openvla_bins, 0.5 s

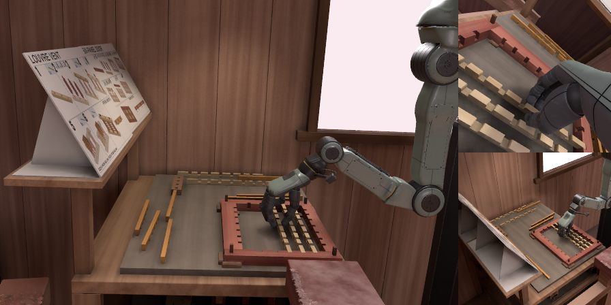R 151 208 1368, -10 96 27, -99 -8 -9, 15, tips 19 40 149, 31 74 150, 8 74 150, -13 51 68. Base. Camera 592, 5 -97 -26

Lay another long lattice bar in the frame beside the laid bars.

126 106 126 128 132 129 49 128 125 128 128 129 128 128 130 128 128 127 130 128 128 128
